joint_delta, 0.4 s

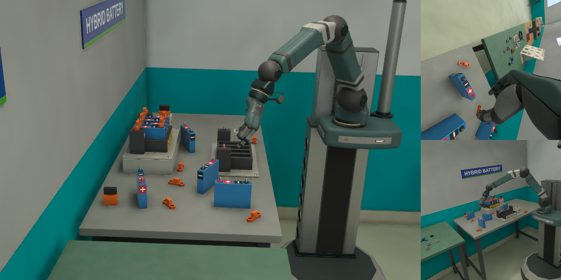R joints 46 26 88 32 -57, 484 -461 229, -24 -47 -85, 97 -3 -26, 27, tips 15 17 125, 15 76 126, 6 44 74. Torso joints 582. Base. Camera 2034 -536 798, -94 -1 -35, -2 100 3

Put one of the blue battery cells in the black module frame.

R499502498501500499t500500500i500500500m500500501 B520500503
